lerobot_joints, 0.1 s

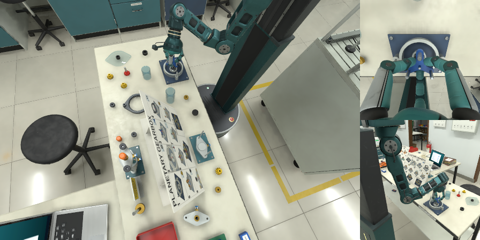R joints 42 5 116 44 -112 112, 358 -155 74, 2 -1 -100, -69 -73 -1, 21, tips 0 -19 151, 16 9 151, -17 10 152. Torso joints 721. Base. Camera 681 379 787, -24 -29 -93, -86 51 6
{"j1.pos": 42.2, "j2.pos": 4.7, "j3.pos": 116.5, "j4.pos": 44.2, "j5.pos": -111.7, "j6.pos": 111.5, "grip.pos": 14, "thumb_x.pos": 0.0, "thumb_y.pos": -19.0, "thumb_z.pos": 151.5, "index_x.pos": 15.7, "index_y.pos": 9.1, "index_z.pos": 150.7, "middle_x.pos": -16.9, "middle_y.pos": 9.7, "middle_z.pos": 151.8, "t1.pos": 721.5, "forward.pos": 0.0, "left.pos": 0.0, "turn_left.pos": 0.0}

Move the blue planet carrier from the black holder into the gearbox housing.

{"j1.pos": 42.2, "j2.pos": 3.9, "j3.pos": 116.1, "j4.pos": 43.9, "j5.pos": -111.4, "j6.pos": 111.0, "grip.pos": 4, "thumb_x.pos": 0.0, "thumb_y.pos": -6.0, "thumb_z.pos": 145.5, "index_x.pos": 0.9, "index_y.pos": 0.2, "index_z.pos": 142.8, "middle_x.pos": 0.0, "middle_y.pos": -0.2, "middle_z.pos": 142.8, "t1.pos": 721.5, "forward.pos": 0.0, "left.pos": 0.0, "turn_left.pos": 0.0}
